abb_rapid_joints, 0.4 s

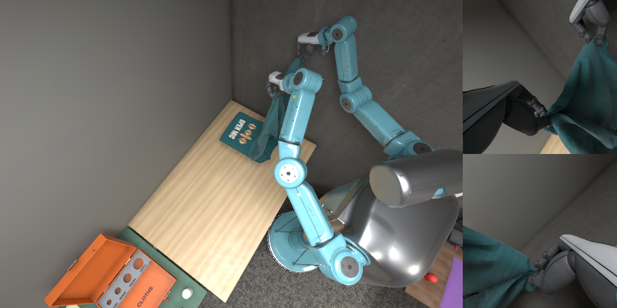R joints 83 19 -8 66 19 -105 1, 610 -336 650, 9 0 -100, 100 -3 9, 0, tips 15 28 124, 21 43 123, 4 44 124. L joints 103 -15 -53 48 42 -93 43, 558 -95 663, 11 -2 -99, -98 17 -11, 0, tips 16 -35 124, 22 -50 125, 4 -46 125. Torso joints 508. Base. Camera 256 446 1385, 30 -29 -91, -72 -69 -2
T_ROB_R: MoveAbsJ [83.2,19.1,-8.3,66.5,19.3,-105.1,0.8], vmax, fine, tool0;
T_ROB_R: g_MoveTo 0.1;
T_ROB_R: Set_thumb [14.9,28.3,123.5];
T_ROB_R: Set_index [20.5,43.0,122.9];
T_ROB_R: Set_middle [4.5,43.6,123.7];
T_ROB_L: MoveAbsJ [102.8,-15.0,-53.3,48.4,41.9,-92.6,42.5], vmax, fine, tool0;
T_ROB_L: g_MoveTo 0.0;
T_ROB_L: Set_thumb [16.4,-34.7,124.2];
T_ROB_L: Set_index [21.7,-49.6,125.5];
T_ROB_L: Set_middle [3.7,-45.7,125.0];
Set_torso [507.7];
Set_base [0.0,0.0,0.0];

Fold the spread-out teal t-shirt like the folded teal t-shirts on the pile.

T_ROB_R: MoveAbsJ [82.5,18.9,-8.3,65.7,19.0,-104.3,0.5], vmax, fine, tool0;
T_ROB_R: g_MoveTo 0.2;
T_ROB_R: Set_thumb [20.2,68.6,104.5];
T_ROB_R: Set_index [17.3,20.7,109.1];
T_ROB_R: Set_middle [5.0,33.4,116.7];
T_ROB_L: MoveAbsJ [99.1,-17.4,-45.8,47.7,33.1,-94.2,39.1], vmax, fine, tool0;
T_ROB_L: Set_thumb [21.0,-75.5,102.0];
T_ROB_L: Set_index [17.0,-19.9,108.5];
T_ROB_L: Set_middle [5.8,-32.8,116.7];
Set_torso [550.4];
Set_base [0.1,0.0,0.0];
